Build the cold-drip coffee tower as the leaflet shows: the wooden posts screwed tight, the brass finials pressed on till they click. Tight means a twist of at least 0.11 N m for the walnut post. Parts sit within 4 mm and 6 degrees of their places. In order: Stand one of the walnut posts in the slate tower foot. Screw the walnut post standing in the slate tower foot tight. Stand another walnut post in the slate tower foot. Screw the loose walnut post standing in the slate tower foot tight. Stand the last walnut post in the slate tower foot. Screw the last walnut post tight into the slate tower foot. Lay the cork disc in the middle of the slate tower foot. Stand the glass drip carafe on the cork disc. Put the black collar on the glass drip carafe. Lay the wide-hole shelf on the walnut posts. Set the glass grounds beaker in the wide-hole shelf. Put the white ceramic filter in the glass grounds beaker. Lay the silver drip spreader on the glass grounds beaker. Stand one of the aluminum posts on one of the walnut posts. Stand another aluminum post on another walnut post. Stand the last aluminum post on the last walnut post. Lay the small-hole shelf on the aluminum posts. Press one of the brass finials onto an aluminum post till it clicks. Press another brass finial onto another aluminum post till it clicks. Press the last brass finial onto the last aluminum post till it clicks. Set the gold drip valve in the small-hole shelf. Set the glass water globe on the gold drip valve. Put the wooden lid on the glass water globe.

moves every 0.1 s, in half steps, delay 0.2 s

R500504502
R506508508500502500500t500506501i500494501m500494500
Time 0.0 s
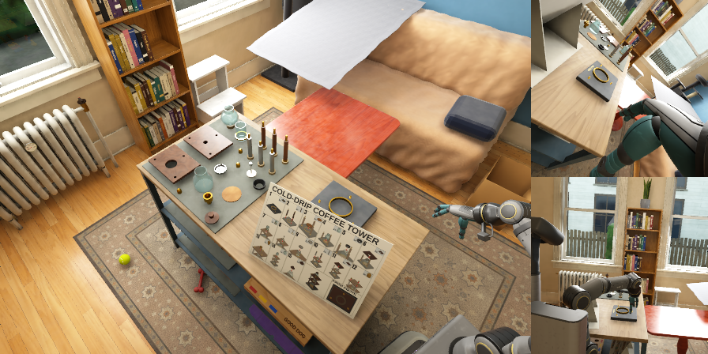C549 R644717388500600500446500584081t513490603i518589604m503590605e665679290

R515518519500504500500t500511501i500489501m500488500
R532532538500510500500t500511501i500488501m500488500
R547546554502514500500t500512500i500489500m500488500
R560556571502518502500t500511500i500489500m500488500
R570564580502520502500t500511500i500490500m500489500
R576570586502522502500t500511500i500494500m500496500
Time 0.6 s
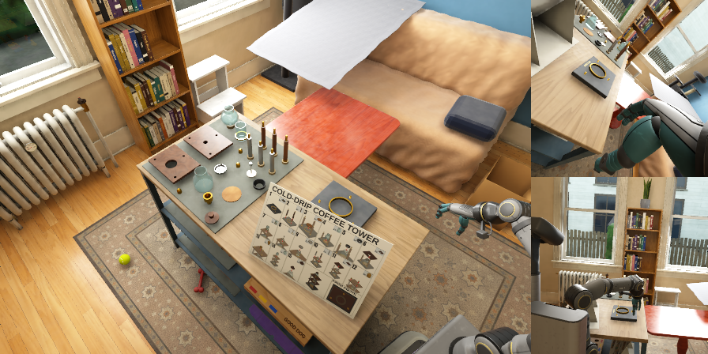C549 R649722394500600500451500587058t513504605i518574606m503575605e664679295

R578572588504524500500t500501500i500499500m500498500
R578574588504524500500t500502500i500497500m500498500
R578572588504524500500t501514498i500488498m500493499
R574568584504522500500t500501500i500499500m500498500
R564562575504520500500
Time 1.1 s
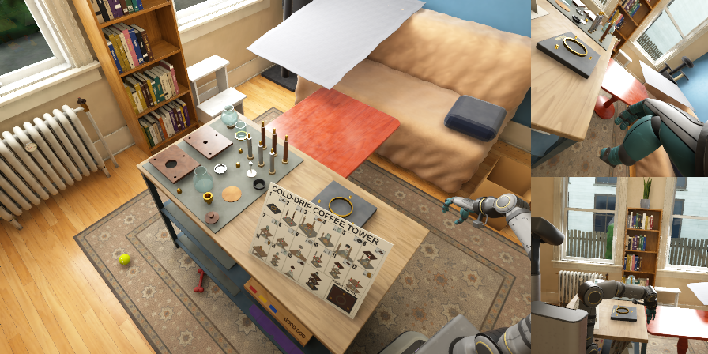C549 R663735410499600502464498593041t513513605i518566606m503567605e661679312

R553550559504516498500
R536538542502512500500
R523524527m500501500
hold
R504506506
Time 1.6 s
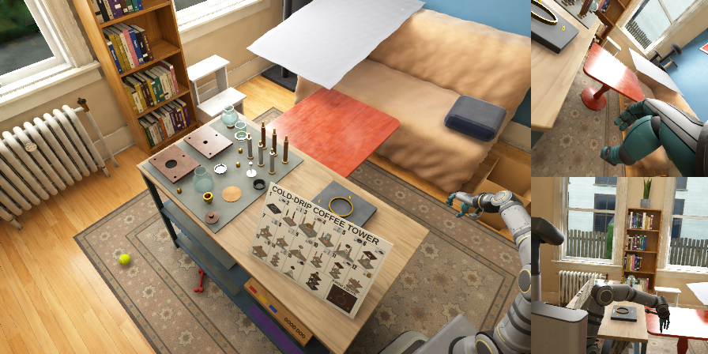C549 R675745423499600503475497597039t513514605i518565606m503565605e661682325

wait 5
R500504502
hold
hold
hold
hold
R500498500
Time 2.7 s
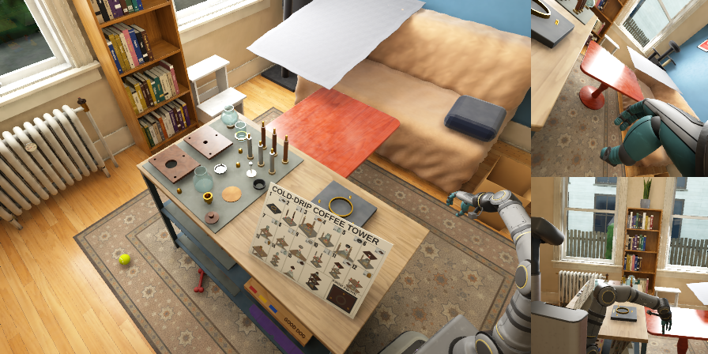C549 R676746424499600504476496597040t513513605i518565606m503566605e661682326

R500488500e500484496
R500474500e500470496
R500462500e500454498
R500452500e500446498
R500440500e500442496
R500436500e500440494
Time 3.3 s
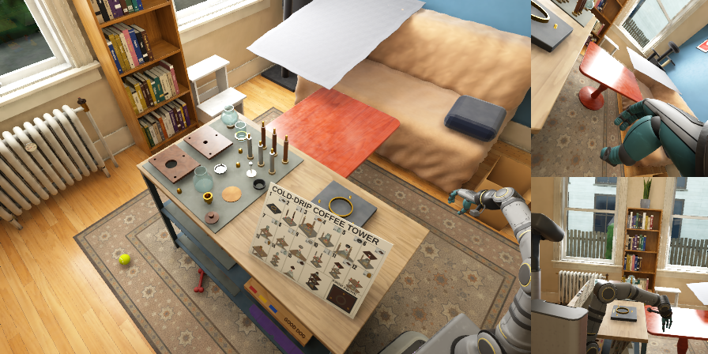C549 R676740424499600504476496597040t513513605i518565606m503566605e661677326

R500434502e500440494
R500440502e500440496
R500444502e498440498
R500444500e498440498
R498444500e498440498
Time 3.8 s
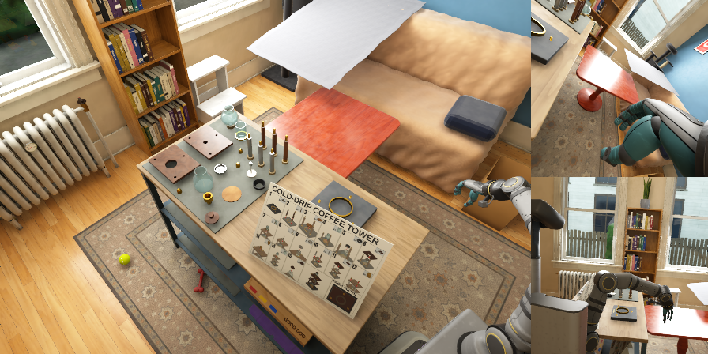C549 R676727424499600504476496597040t513513605i518565606m503566605e661665326

R498442500e500440496
R500446502e500440498
R500446502e500440498
R500444502e500440498
R500444500e500440496
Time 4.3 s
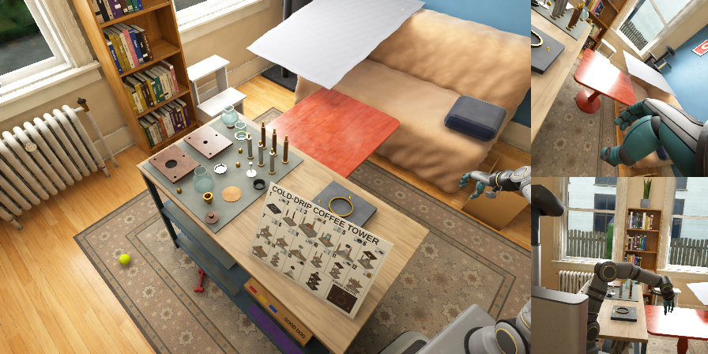C549 R676716424499600504476496597040t513513605i518565606m503566605e661653326

R500442500e500440496
R500444500e498440496
R500444500e498440498
R500444502e498440498
R500444502e500440498
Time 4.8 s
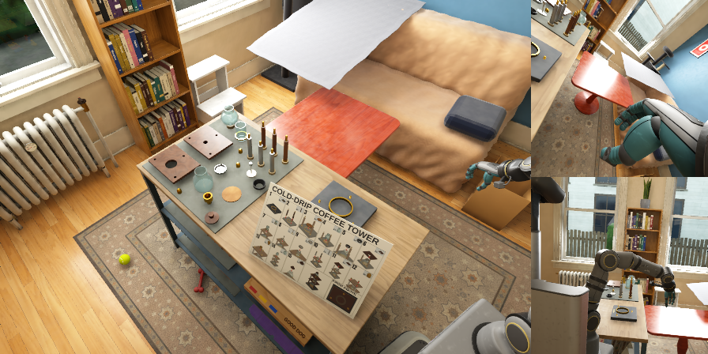C549 R676704424499600504476496597040t513513605i518565606m503566605e661642326

R500444502e500440498
R500444500e500440496
R500446500e500440496
R500454500e500442498
R500464502e500448500
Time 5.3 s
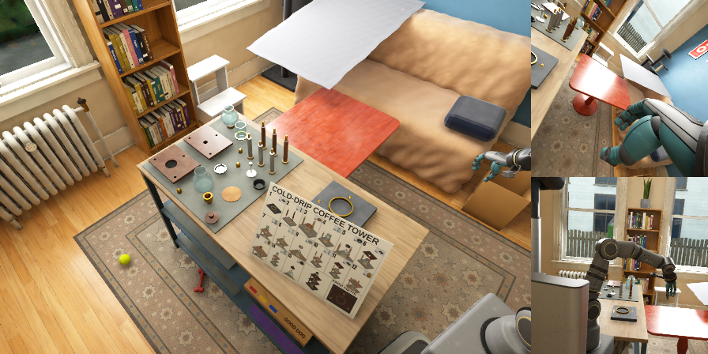C549 R676692424499600504476496597040t513513605i518565606m503566605e661630326

R500478502e498464500
hold
hold
R500500500
hold
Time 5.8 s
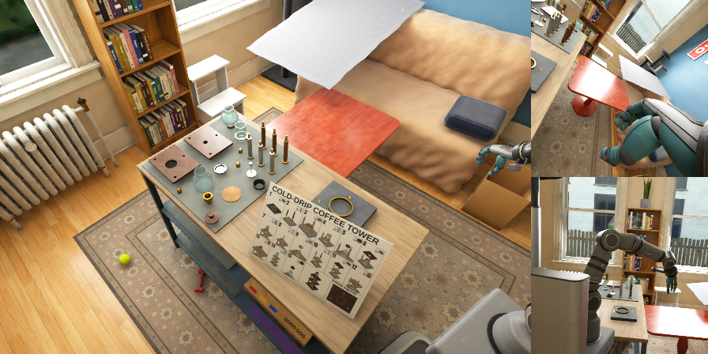C549 R676687424499600504476496597040t513513605i518565606m503566605e661623326

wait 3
B500497504
B500492508
B500486514
B500480519
B500475525
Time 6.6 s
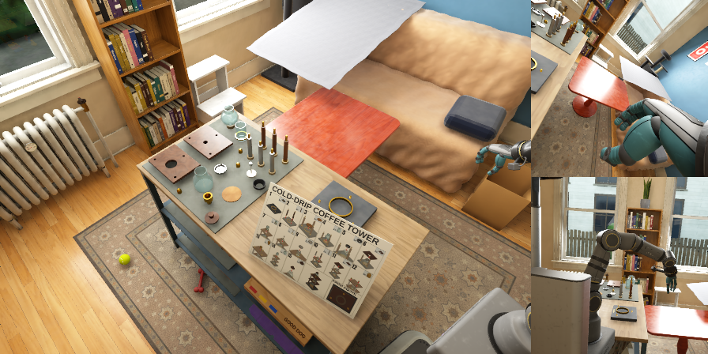C549 R675687426499600504474496597040t513513605i518565606m503566605e662623327

B500470529
B501466534
B501461539
B501457544
B501452549
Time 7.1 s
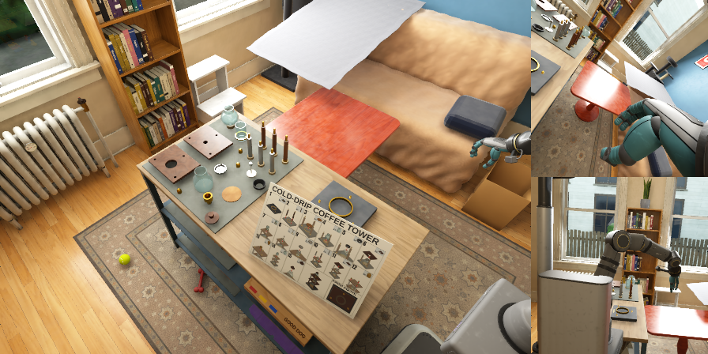C549 R673687434498600504464496593040t513513605i518565606m503566605e671623335

B502447553
B502443557
B502440560
B503437564
B503433567
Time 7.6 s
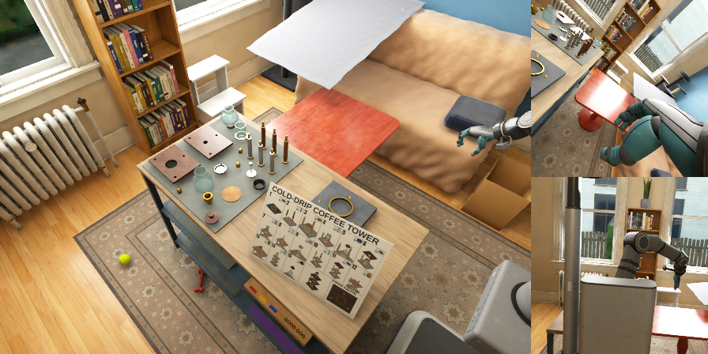C549 R668687449498600503447496585040t513513605i518565606m503566605e684623351

B504430570
B504427573
B504425576
B504424577
B504422579
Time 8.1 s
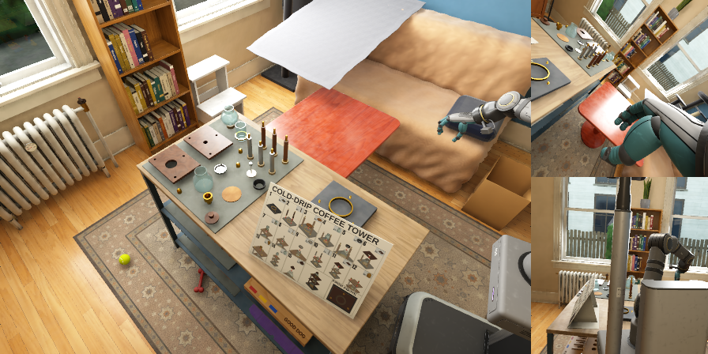C549 R656687466497600502428496569040t513513605i518565606m503566605e696623375

B505421580
B505419581
B505419582
B505418582
B505419582
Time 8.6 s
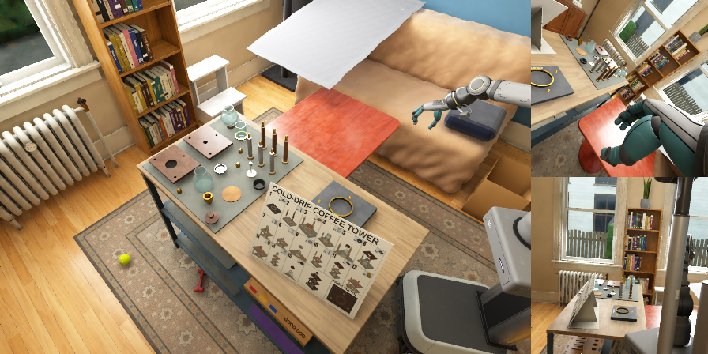C549 R638687482496600501412496547040t513513605i518565606m503566605e702623405

B505419582
B504420581
B504421579
B504423578
B505424577
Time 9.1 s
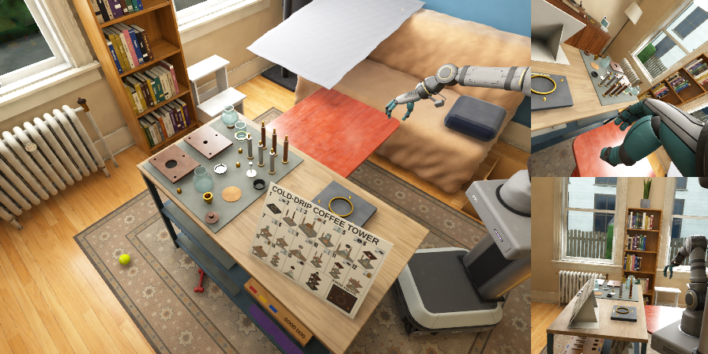C549 R617687492496600500402496520040t513513605i518565606m503566605e699623436

B504426574
B504429571
B503432569
B503435566
B502438562
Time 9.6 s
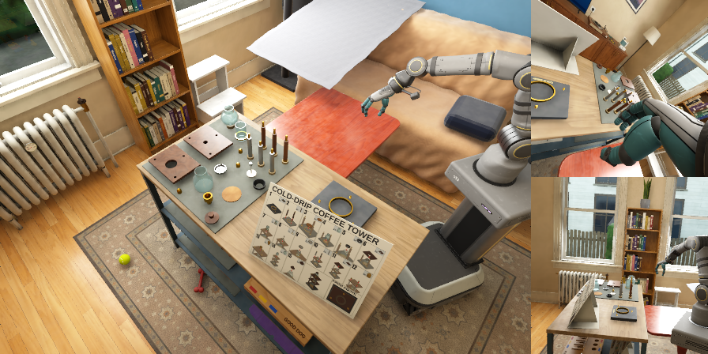C549 R596687495496600499400496495040t513513605i518565606m503566605e689623462

B502442559
B502445555
B502449551
B502454546
B501459542
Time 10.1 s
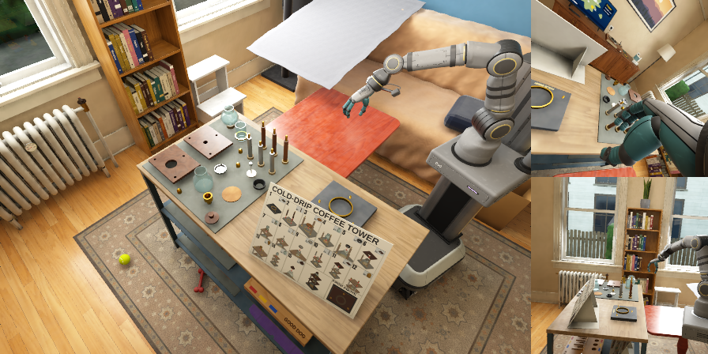C549 R579687494496600499403496475040t513513605i518565606m503566605e677623480

B501463537
B500468532
B500473527
B500478522
B500483517
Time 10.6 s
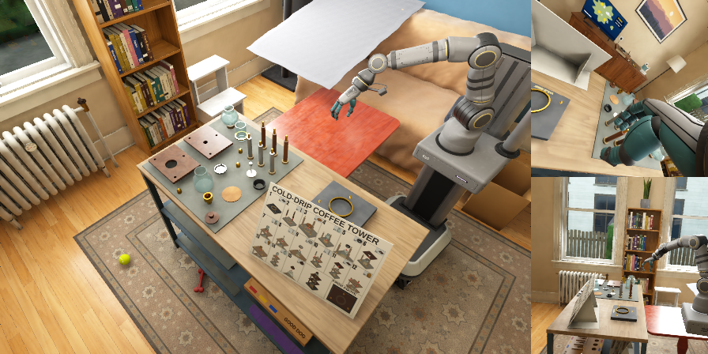C549 R568687492497600498407496463040t513513605i518565606m503566605e668623490

B500489511
B500495506
hold
hold
hold
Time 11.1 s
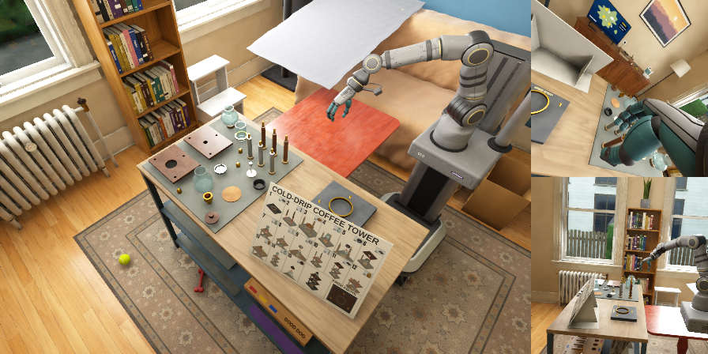C549 R566687490497600498409496459040t513513605i518565606m503566605e665623493

hold
R486512507500504500500
R471522517500506500500
R448538531500512502500
R430550540500516502500
R415562552500520504500
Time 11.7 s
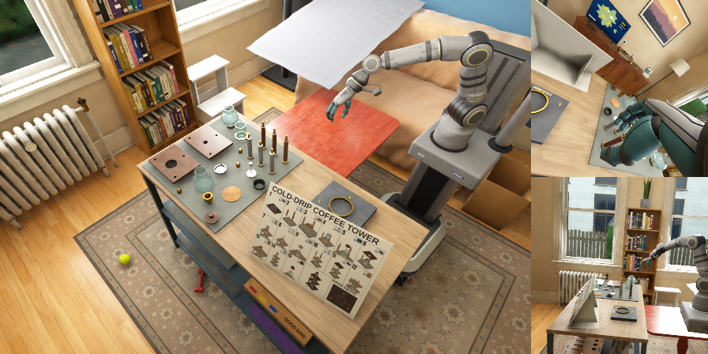C549 R563689492497600498408496461040t513513605i518565606m503566605e661625493

R407568555500522504500
R401570559500524504500
R399572561500524504500
R399572561500524504500
R401572559500522504500
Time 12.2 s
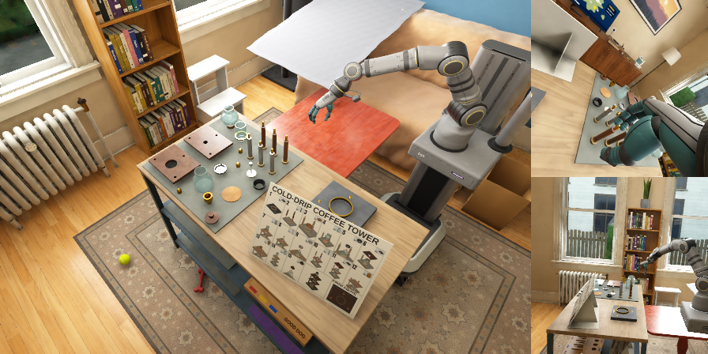C549 R546700502495600499403495474040t513513605i518566606m503566605e644636493

R411566554500520504500
R421556548500518504500
R440542535500514504500
R459530524500510504500
R477518513
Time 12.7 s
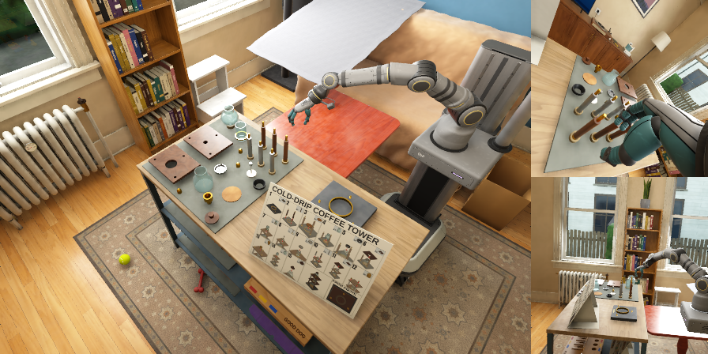C549 R528713513494600499401494488040t513513605i518566606m503566605e630655498

R490510505500504502500
hold
hold
hold
hold
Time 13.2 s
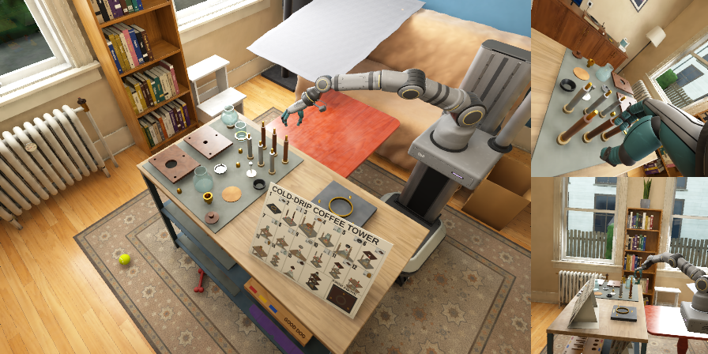C549 R524715515492600499401492492040t513513605i518566606m503566605e628659499

B502497505
B508491517
B514485529
B514485530
B508491518
hold
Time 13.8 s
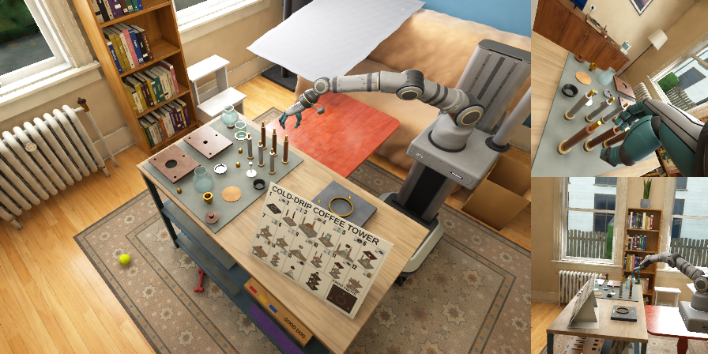C549 R519715506492600499401492487040t513513605i518566606m503566605e622659495

hold
hold
hold
hold
hold
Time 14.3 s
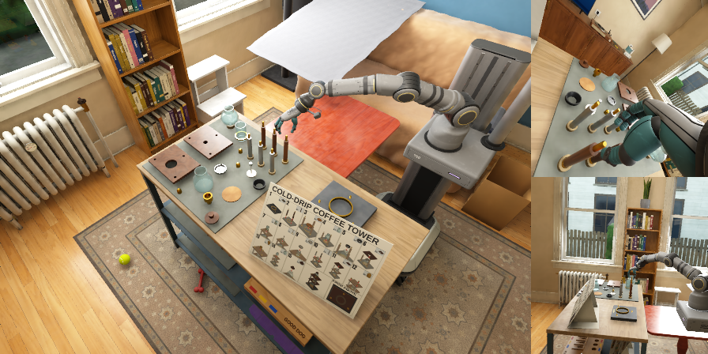C549 R517715503492600499401492485040t513513605i518566606m503566605e621659494

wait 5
R504514500
R506526502
R506540502
R504546502
R502552502500502500500
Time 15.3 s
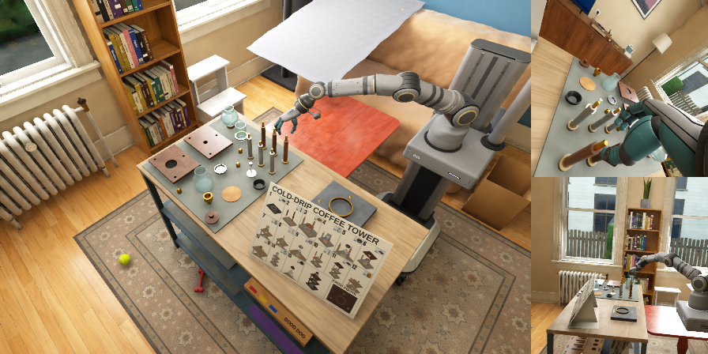C549 R517717503492600499401492485040t513513605i518566606m503566605e621659494

R502552502
R502552500
R502550498
R500542498
R500532500
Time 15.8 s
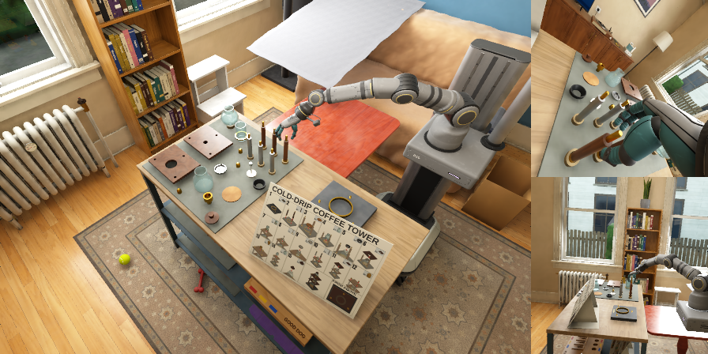C549 R518727504492600499401492486040t513513605i518566606m503566605e620662495

hold
R500512500
hold
hold
hold
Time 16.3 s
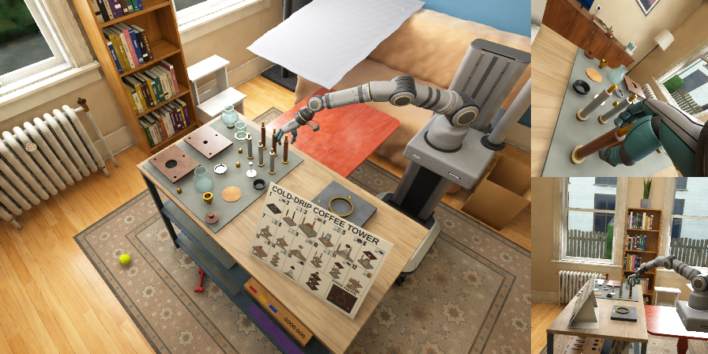C549 R518732504492600499401492486040t513513605i518566606m503566605e620664495

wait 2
Rt500505500i500494500m500495500
hold
Rt500505500i500494500m500495500
Rt500505500i500494500m500495500
Rt500505500i500494500m500495500
Rt500505500i500494500m500495500
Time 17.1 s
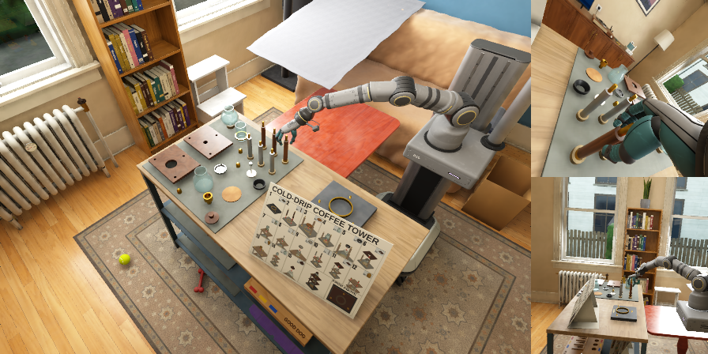C549 R518732504492600499401492486030t513518605i518559606m503561605e620664495

Rt500505500i500494500m500495500
Rt500505500i500494500m500495500
Rt500505500i500493500m500495500
Rt500500499i500499500m500495500
Rt500500499i500499499m500495500
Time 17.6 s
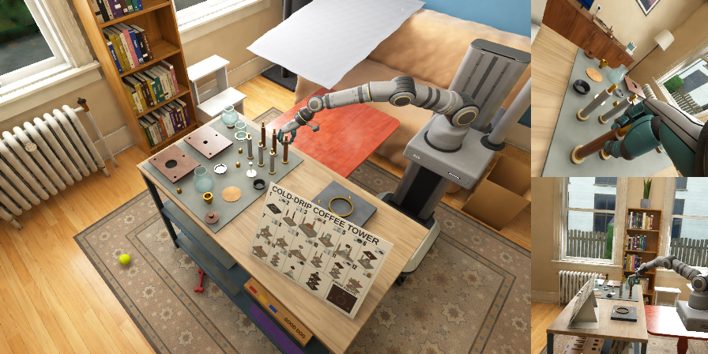C549 R518732504492600499401492486016t513523605i518552606m504553605e620664495

Rt500505499i500494499m500499500
Rt501511498i499491498m500499499
Rt501515497i499489497m500499498
Rm500497498
hold
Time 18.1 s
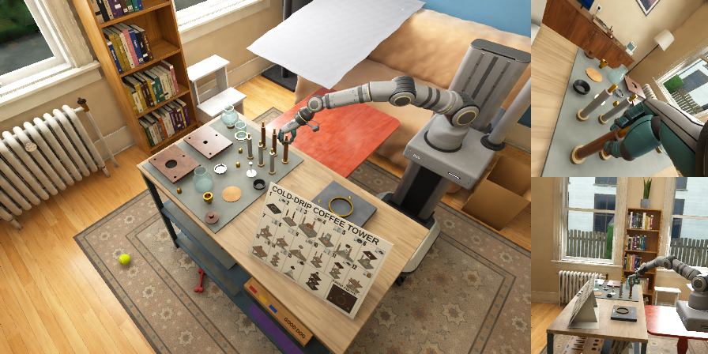C549 R518732504492600499401492486014t512524605i518550607m503550606e620664495

R500494498
R500482498
R502462498502498500500
R504442498500496500500
R508428492500486500500t502514496i499489496
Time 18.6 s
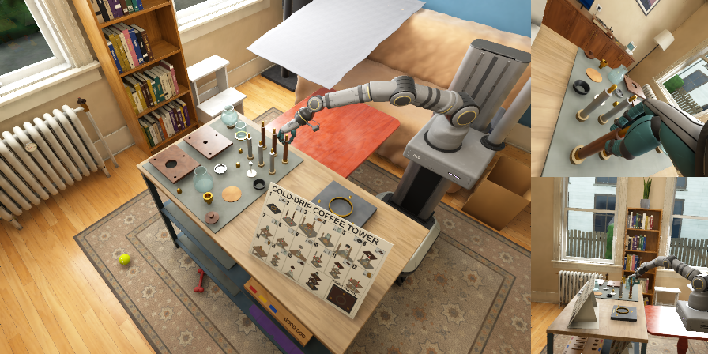C549 R518730504492600499401492486013t512524605i518550607m503551605e620663495

R515420487500472500500
R521418481500460500500t503515495m500496498
R525420477500452500500t503517495i499488495
R527424477500450500500
R527426475500448500500
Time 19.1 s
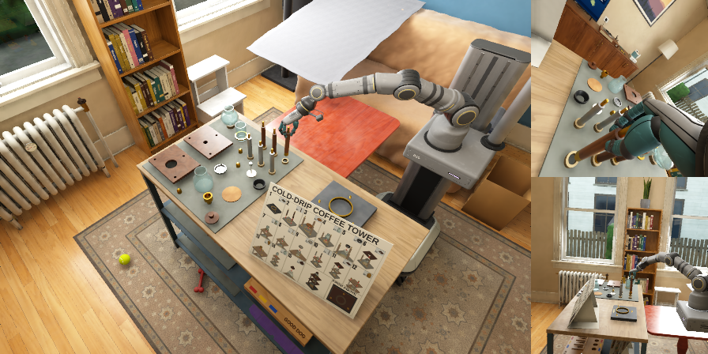C549 R520716502493600498405492471013t512525605i518550606m503550605e623656497

R527428473500448500500
R531430472500448500500
R534436470500448498500
R540442466500448498500
R544448462498448498500
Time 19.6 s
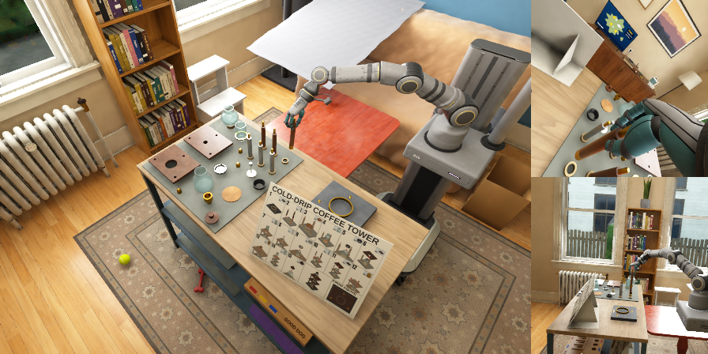C549 R526701496493600496421492440013t512525605i517550606m503550605e624654501

R550456457498448500500
R555462451498448500500
R561468445500448500500
R565474439500448498500
R571482436500448498500
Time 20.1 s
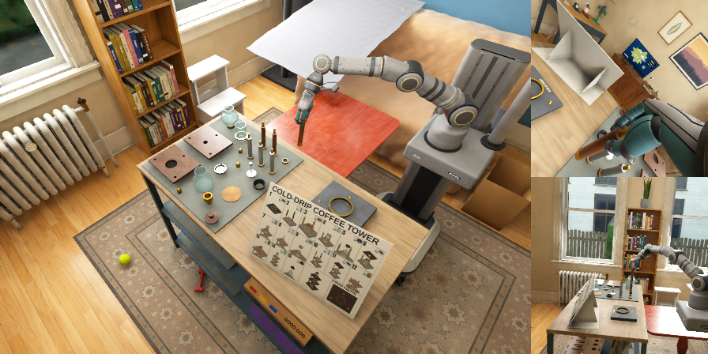C549 R535691488495600494446492416013t512525605i517550606m503550605e626652502

R576490432500448498500
R582496426500448498500
R584500424500448498500e532458468
R586506424500448498500
R584510426500448498500
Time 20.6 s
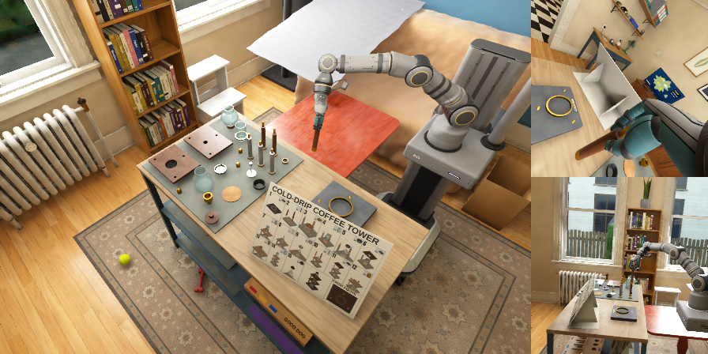C549 R549688475498600493479492402013t512525605i517550606m503550605e631643498

R582514428498448500500
R575520434500448500500
R569524441500448500500
R563530445500448498500
R556534453500448498500
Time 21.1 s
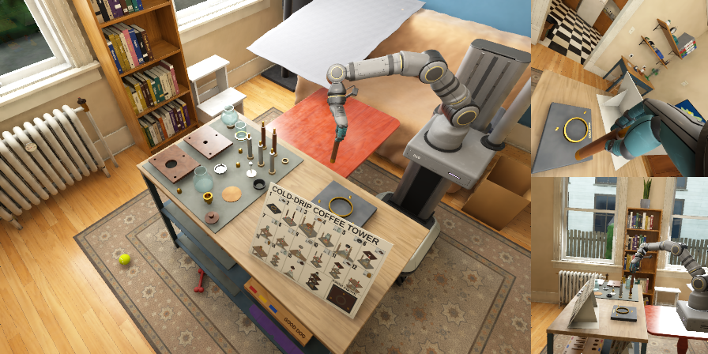C549 R565690461501600493515492401013t512525605i517550606m503550605e636638492

R550538459500448498500
R544542464500448498500
R538548470500448500500
R533552476500448500500
R527556483500448500500
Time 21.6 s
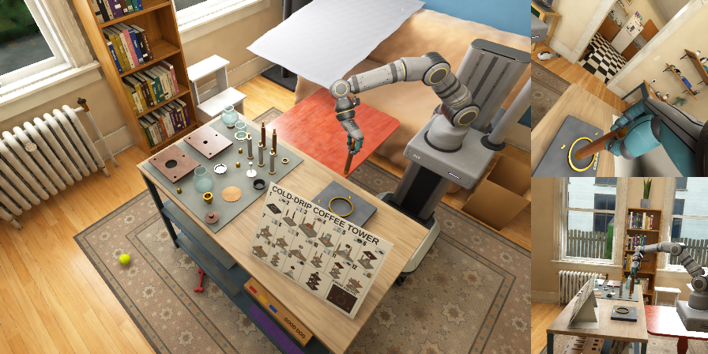C549 R576697453504600493548492413013t512525605i517550606m503550605e634640489

R525558485500448498500
R521560487500448498500
R521562487500448500500
R519564489500450500500
R519570489500454500500
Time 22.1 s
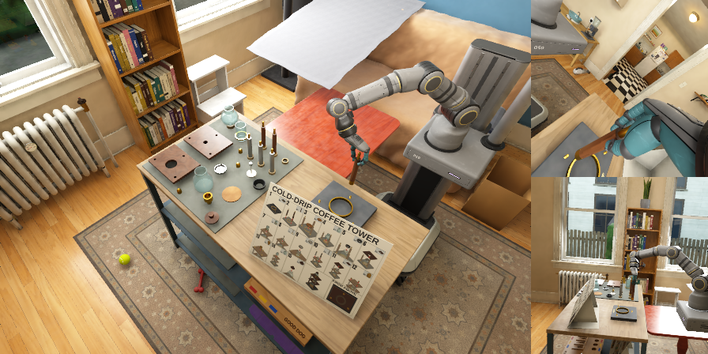C549 R581708449506600495576492435013t512525605i517550606m503550605e629647485

R514570493500466500500
R510564495500478500500
R504548498
hold
R500514500
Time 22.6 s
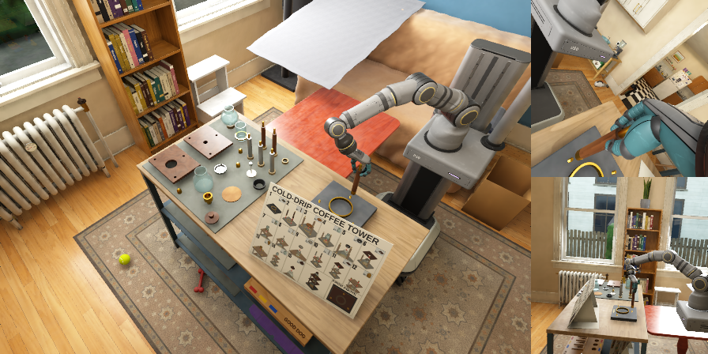C549 R584720447508600497590492457013t512525605i517550606m503550605e626653481

hold
hold
hold
hold
hold
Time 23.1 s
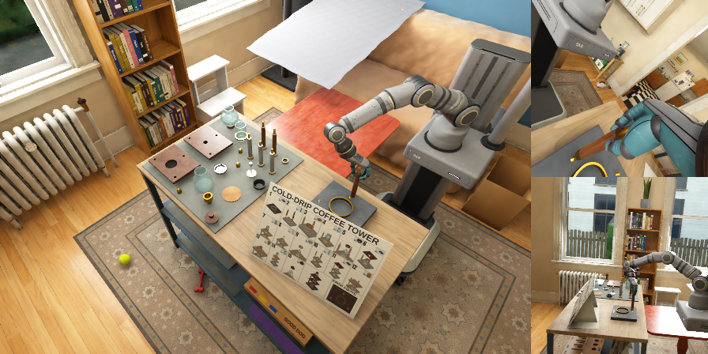C549 R584723447507600497590492458013t512525605i517550606m503550605e626654481

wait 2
R500500500504500502500
R500500500506500504500
R498500500508500506500
R498502500508500506500
R498502500510500507500
R500502500510500505500
R500500500510500505500
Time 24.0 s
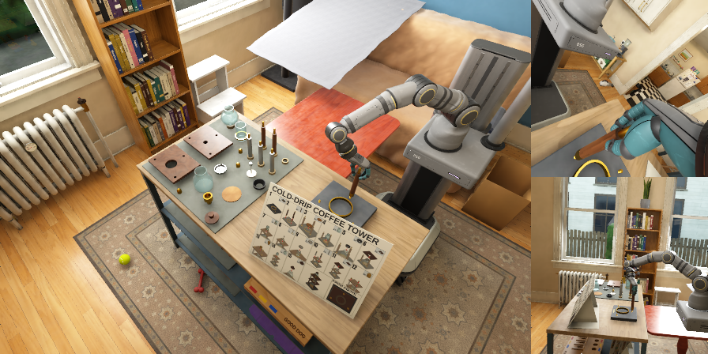C549 R584723448504600501590497457013t512525605i517550606m503550605e627653480

R500502500508500504500
hold
hold
hold
hold
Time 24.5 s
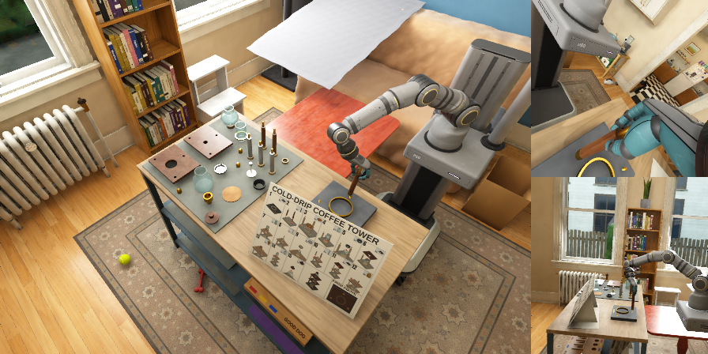C549 R584723448501600506590502457013t512525605i517550606m503550605e628652479

hold
hold
Rt501516495m501497499
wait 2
R500500500498500498500
R500500500496500498500
R498502502492500496500
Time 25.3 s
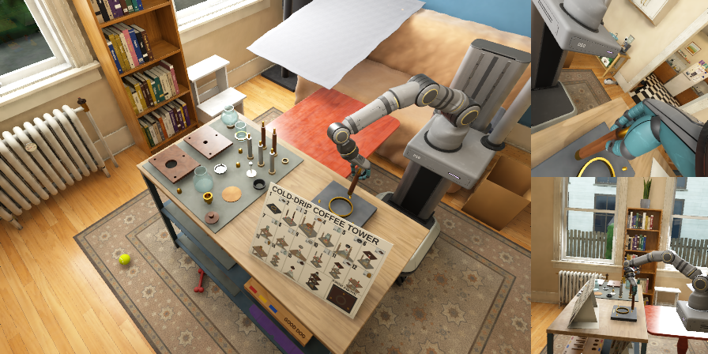C549 R584723448501600506590502457013t511525605i517550606m503551605e628652479

R498502502492500496500
R498502502492500496500
R500502500494500496500t503516495
hold
hold
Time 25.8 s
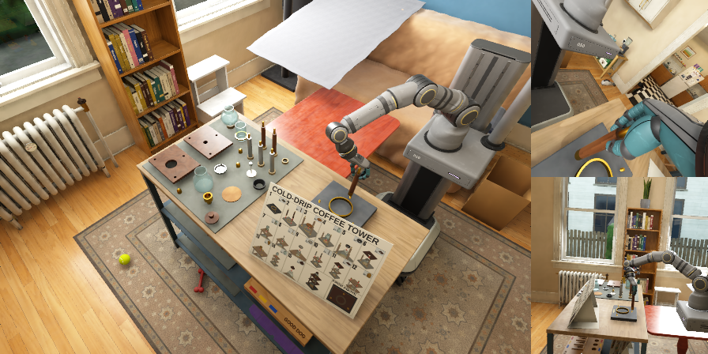C549 R584723448504600502590497457013t511525605i517550606m504551605e626653480

R500502502498500500500
hold
hold
hold
hold
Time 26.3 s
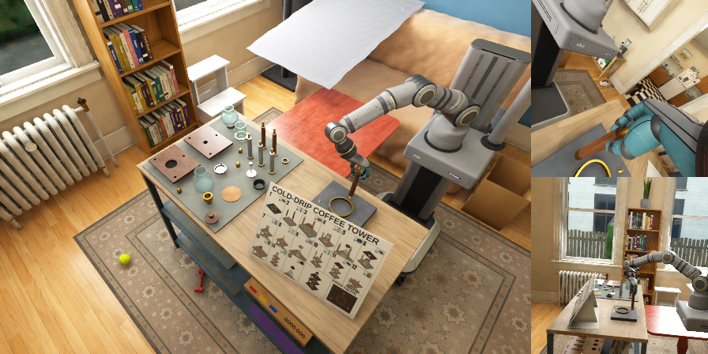C549 R584723448505600500590496457013t511525605i517550606m504551605e626653480

Rt504516495
hold
hold
R500502498
R500506498
R500508496
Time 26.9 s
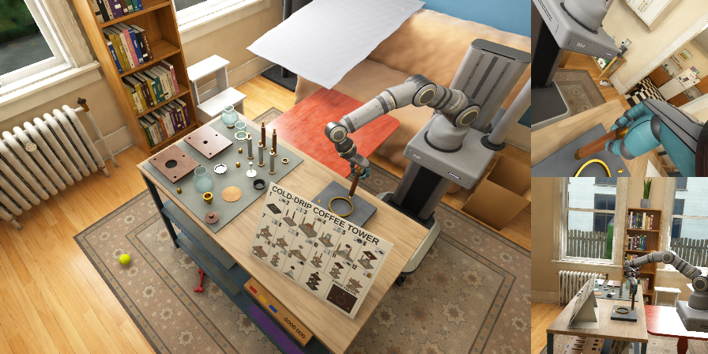C549 R584723448505600500590496457013t512525605i517550606m504551605e626653480

R500510498
R500510498
R500508500
R500510500
R500510500
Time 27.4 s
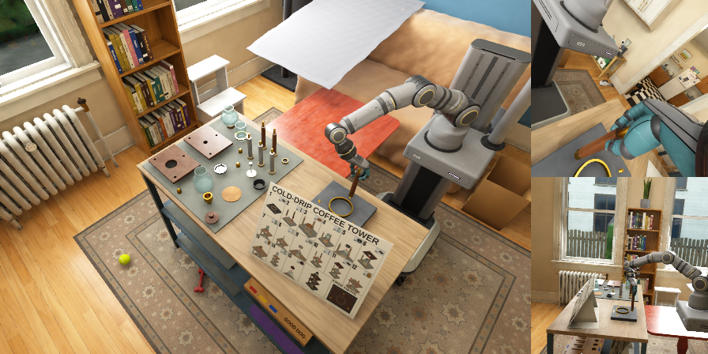C549 R584724447505600500590496457013t512525605i517550606m504551605e626654480

R500514500
R500514500
R500514500
R500514500
R500512500
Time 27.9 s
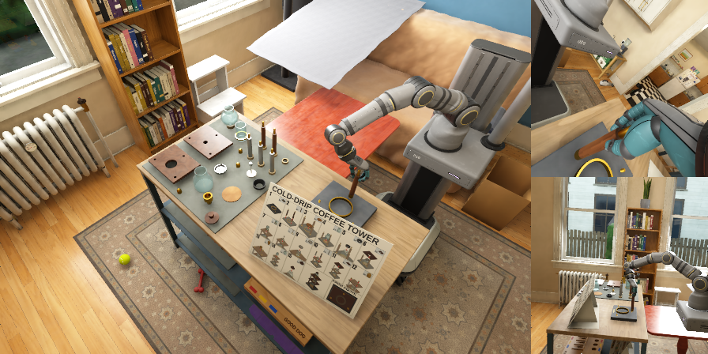C549 R584726447505600500590496457013t512525605i517550606m504551605e626655480

hold
R500502500
hold
hold
hold
hold
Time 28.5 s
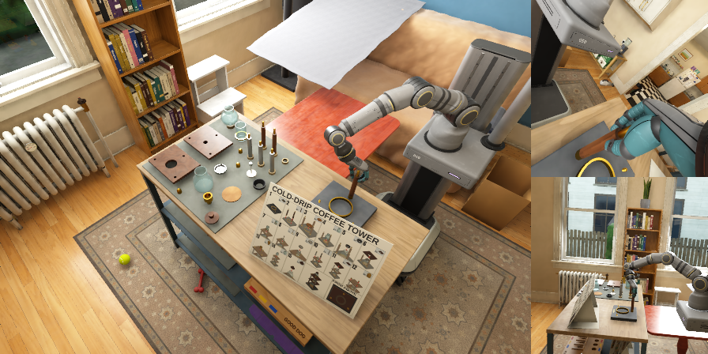C549 R584727448505600500590496457013t513524605i517549606m504550605e625655480

hold
R500502498500546500500
R500502496500594500500
R500502496500634500500
R500502496500650500500
R498502496500654500500
R498502496498654500500
R498502498498654500500
